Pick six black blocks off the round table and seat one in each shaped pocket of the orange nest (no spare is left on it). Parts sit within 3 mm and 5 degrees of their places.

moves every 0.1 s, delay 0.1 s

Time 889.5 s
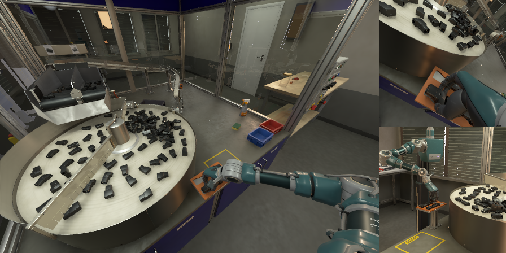C537 R526658337500599487444511582031t515524624i524570625m506570625r490543556l478542551e608581285

hold
R500502500
R500505500
R499506500
R499505500
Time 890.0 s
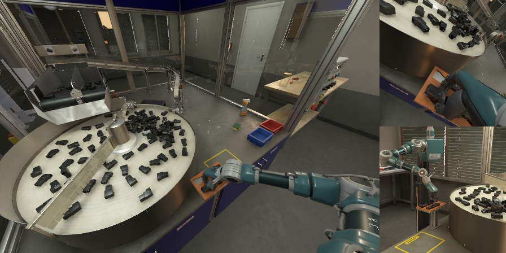C537 R526660337500599487444511582031t515524624i524570625m506570625r490543556l478542551e608582285

R499503500501500500500
R500502500503500500500
R500502498508500499500
R499502496512501499500t501513497i499493499m500494498
R499501496510501499500t500505499i500498499m500498499
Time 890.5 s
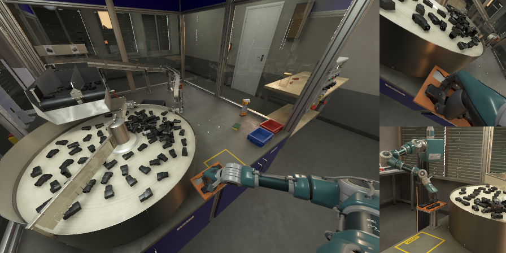C537 R526662337501600497445503583031t515524624i523570625m506569625r490543556l478542551e609583283

R499500497504500500500t500499500i500501500m500501500
Rt500499500i500501500m500501500
Rt500499500i500502500m500502500
Rt500498500i500502500m500503500
Rt500494500i500505500m500506500r500499502l500499501
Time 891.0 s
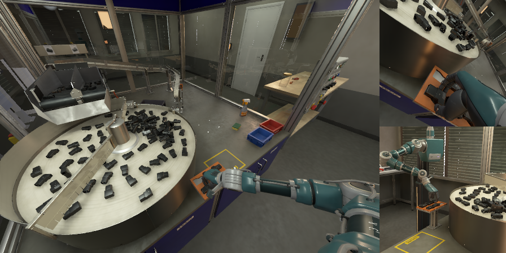C537 R526662337501600501445500583037t515521624i524573625m506573625r490543556l478542551e609583282

Rt500495500r500497503
Rr500499505l501498505
R499499499r500499504l501499504
R499496499i500501500
R499491498r500501504l500500502
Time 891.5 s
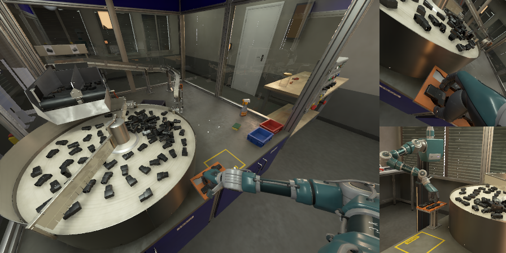C537 R526661337501600500445500583046t515516624i524577625m506577625r490540561l479540555e609583282

R499484498r500501504
R498478499l500500502
R493472505500504500500r500500502l500500502
R487469510500509500500r500499501
R479470516500517500500l500500501
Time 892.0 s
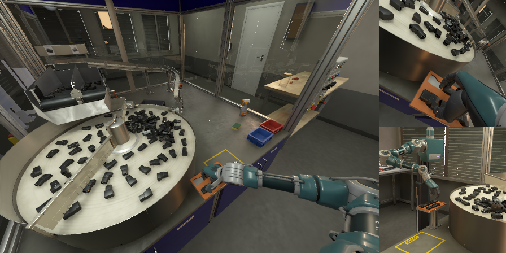C537 R523650339501600500450500587046t515516624i524577625m506577625r490541566l478539558e609581284

R475473520500526499500l501500501
R471477523500531499500e463520536
R470480525500532500500
R468485527500533500500
R467489527500533500500
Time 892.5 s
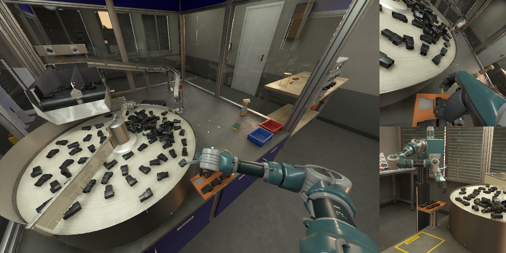C537 R510639352500600499500501600046t515516624i524577625m506577625r490540566l479539559e589591301

R466493528500533499500
R466495529501533499500
R466498529501533499500
R466499528501533499500e432501520
R466500528500532500500
